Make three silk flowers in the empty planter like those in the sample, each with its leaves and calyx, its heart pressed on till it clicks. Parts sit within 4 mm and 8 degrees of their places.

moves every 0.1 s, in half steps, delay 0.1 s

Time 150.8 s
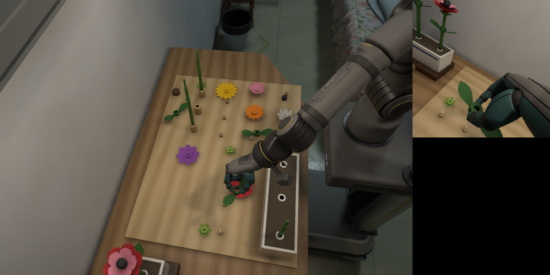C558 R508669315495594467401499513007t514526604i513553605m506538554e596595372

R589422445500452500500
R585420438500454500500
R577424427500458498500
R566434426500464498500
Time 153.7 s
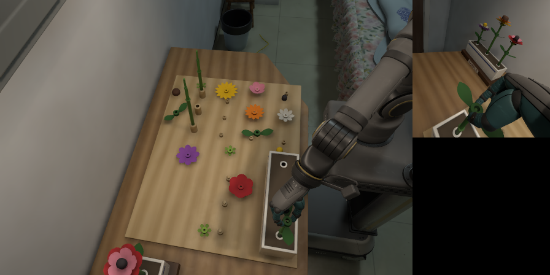C558 R529667295517594472405508470007t512525604i513553605m506538554e598595370

R492530500508500482500
R496524501503500489500
R499520502501500498500
R503514503496500507500
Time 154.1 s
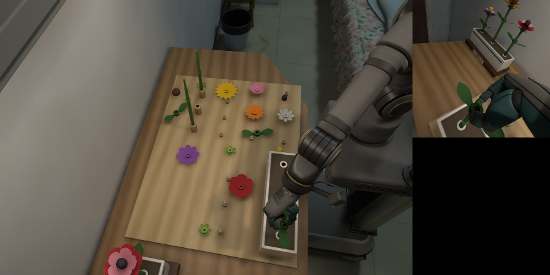C558 R528673295525593474406517470007t512525604i513552605m506538554e592596369

R505512505494500518500
R508512506492500525500t502506499
R510514506492500525500
R507516504492500518500
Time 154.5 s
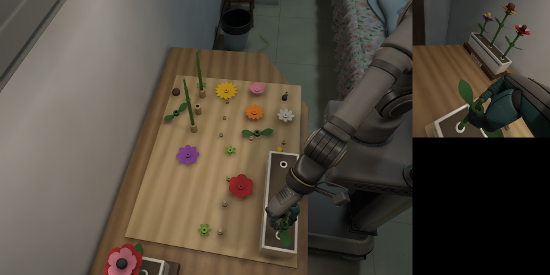C558 R529675296513595471405504470008t513525604i513552605m506538554e596595370

R505514503495500512500
hold
R500504502
hold
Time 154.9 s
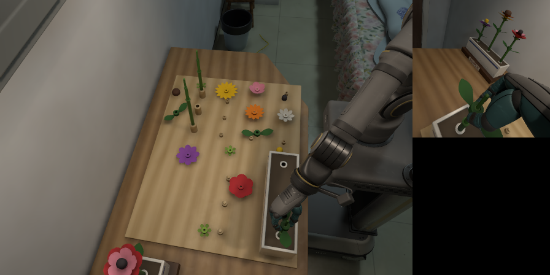C558 R529676295509595469405500470009t513524604i513553605m506538554e597595370

hold
hold
R499510502
R497524503
R497542503
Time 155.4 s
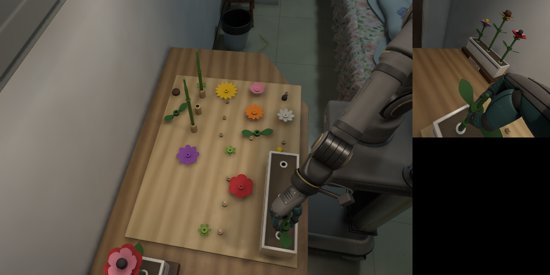C558 R529677295509595469405500470009t513524604i513553605m506538554e596595369

R499552502
R500548502
R500536502t500506499i500495499
Rt500502500i500498500
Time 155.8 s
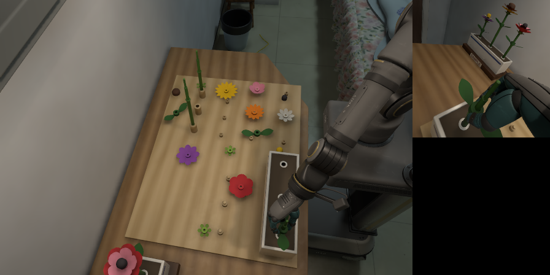C558 R529686295510595469405500470009t513524605i513553605m506538554e593596367

R499508502t500499500i500501500
Rt500498500
Rt500498500i500502500
Rt500498500i500502500
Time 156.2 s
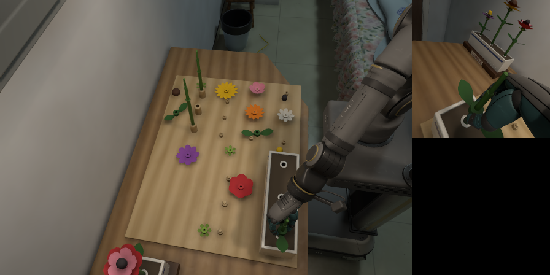C558 R529687295509595469405500470012t513522605i513555605m506538554e593597366

Rt500496500i500505500m500500501
Rm500498503
Rm500500505
Ri500502500m500500505
